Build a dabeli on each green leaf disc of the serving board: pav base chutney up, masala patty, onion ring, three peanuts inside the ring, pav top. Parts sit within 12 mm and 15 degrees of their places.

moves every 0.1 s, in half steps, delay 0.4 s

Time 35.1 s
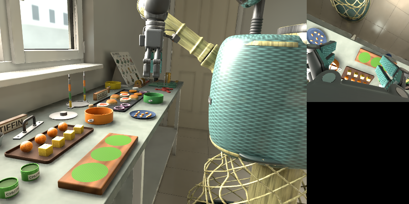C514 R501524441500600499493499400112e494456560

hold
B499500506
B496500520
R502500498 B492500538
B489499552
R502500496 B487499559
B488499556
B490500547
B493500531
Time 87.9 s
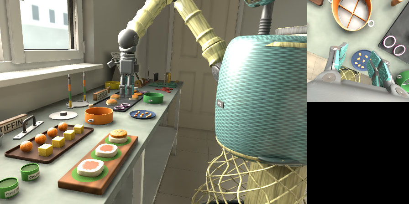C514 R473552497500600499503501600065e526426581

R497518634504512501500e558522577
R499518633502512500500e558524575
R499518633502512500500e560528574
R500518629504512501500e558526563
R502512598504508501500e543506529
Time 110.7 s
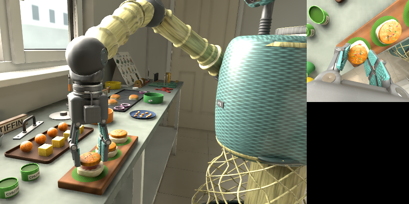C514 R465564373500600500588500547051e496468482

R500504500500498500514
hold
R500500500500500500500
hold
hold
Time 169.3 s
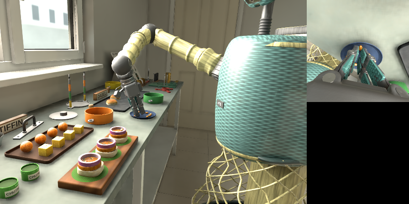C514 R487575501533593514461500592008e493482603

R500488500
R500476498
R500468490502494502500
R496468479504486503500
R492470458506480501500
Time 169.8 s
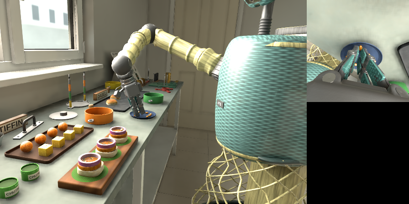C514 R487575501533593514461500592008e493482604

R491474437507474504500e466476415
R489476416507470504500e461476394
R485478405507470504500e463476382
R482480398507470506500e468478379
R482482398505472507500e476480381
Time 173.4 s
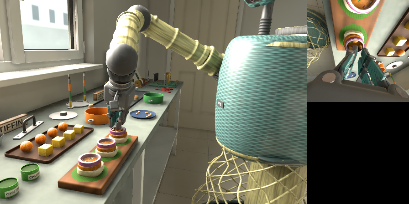C514 R474562426488590541407476527013e482471515

R505492546499486496500
R507496567499482494500
R510500590499480494500
R511506604500478492500
R512510611500478492500
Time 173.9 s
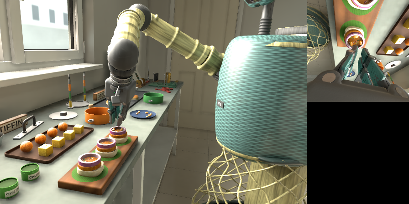C514 R474558430488591540405478523016e482469522

R512514611500480492500e501510616
R512516609500480492500e505516615
R512516611502480492500e510516612
R512516611502480492500e516518610
R512518611502480492500e524516613
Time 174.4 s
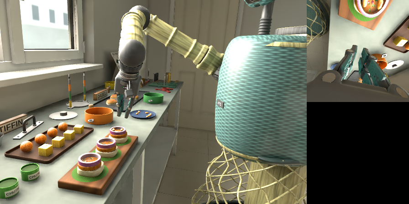C514 R476559453486592536402483505016e481468545

R512520611504478493500e528522612
R512518609504478493500
R514516609504480493500
R513514607504480493500
R511514596504480493500e547530601
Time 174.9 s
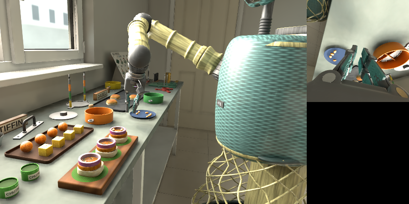C514 R480565486485593533402490484016e486473583

R508512579504480493500e542530584
R505508554504484493500e531520557
R504502531503488496500e520510533
R503500513502494498500
hold
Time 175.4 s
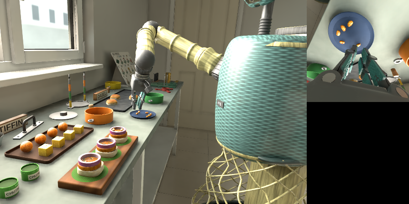C514 R484569514485593532407497464016e499481611

hold
hold
hold
hold
hold
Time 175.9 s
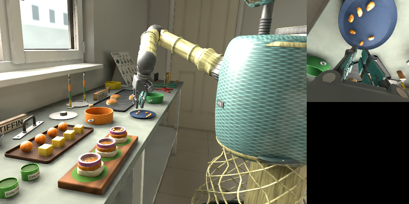C514 R485570520485593532410500457016e501482616

R501510496
R501522494
R501526496
R500520498
R502512500
R500506500
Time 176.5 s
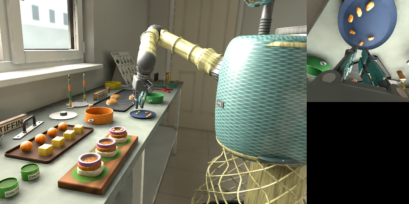C514 R485571519485593532409500458016e500483615

hold
R500502500500500500491
hold
hold
hold
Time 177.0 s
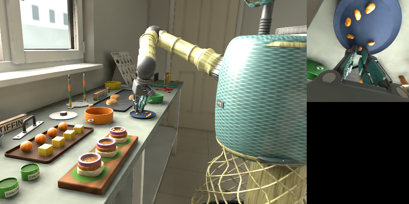C514 R485575519485593532409500458016e499484614

hold
hold
R499482496
R498462491
R499444477500498498500e503474486
R496436460502496498500e492468470
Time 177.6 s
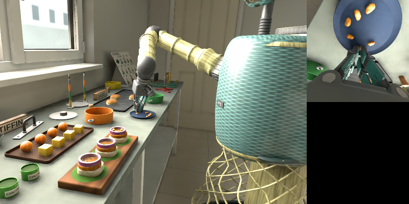C514 R485575519485593532409500458008e499484614

R493442443502494498500
R491454427503492496500
R488470408503488495500
R484482390503486495500
R482488378503486495500e450484377
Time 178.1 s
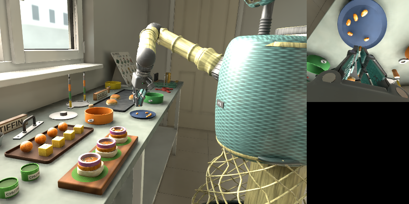C514 R484565515485593532410501456008e499478611

R483488372503484495500e452492374
R483492372504482493500
R483496372504480493500
R483502372503480495500
R483506372503480495500
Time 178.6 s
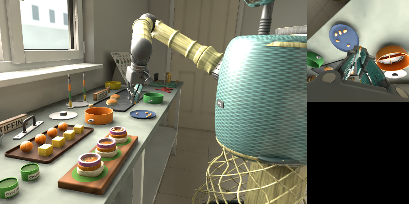C514 R480556485486593534416507446008e486469577

R482508370505480495500e480524369
R480508367505482495500e488524371
R482510370505482495500e496524371
R483508372503482496500
R484508378503484496500
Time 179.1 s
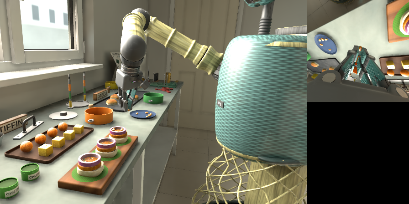C514 R475556450486592536428515432008e479471541

R482506390504486499500
R484506409502488498500
R488506428502490500500
R492504451500494500500
R494502470500496500500
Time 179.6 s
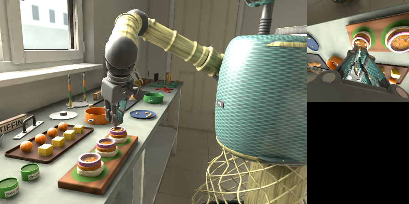C514 R471558419485591538439522424008e480477513

R495500487
hold
hold
hold
hold
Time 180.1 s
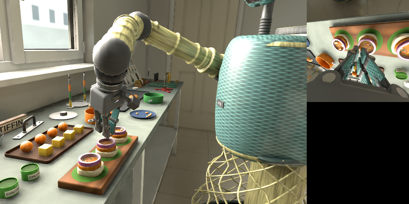C514 R468559401484591539445525420008e483481495

R500506500
R502510498
R502512498
R500510500
R500508500
R500504500500500500505
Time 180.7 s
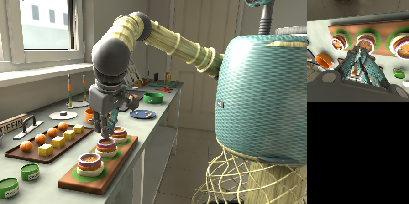C514 R468560401483591539445524420008e483482495

hold
hold
hold
hold
hold
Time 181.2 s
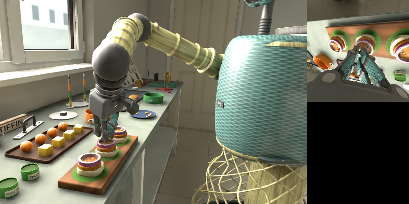C514 R468562401483591539445524420010e483483494

hold
R503486505
R504472511500502502500
R509474526498504502500
R512486543498508502503
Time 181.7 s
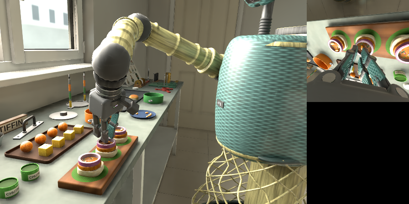C514 R468562401483591539445524420013e483483494

R515496564498512502503
R522500582498516502500
R528502600495520503500
R532504613495524503500
R535504619495528503500e491482613
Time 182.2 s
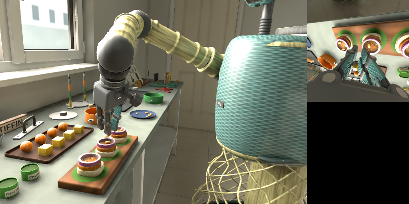C514 R470557406483591538442523421015e482479500

R535506619495530505500e495486615
R535510619497530505500e499488612
R535514619497530505500e506490611
R533518619497530505500e510494612
R532520621497530505500e514496611
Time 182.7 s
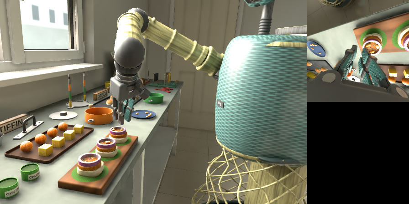C514 R479558436488592537426516435016e479472533

R533518619497530505500e520496612
R535518619499530506500e524500611
R535520617499528506500e530504612
R533520617499526506500e534508611
R531516608501524506500e536510605
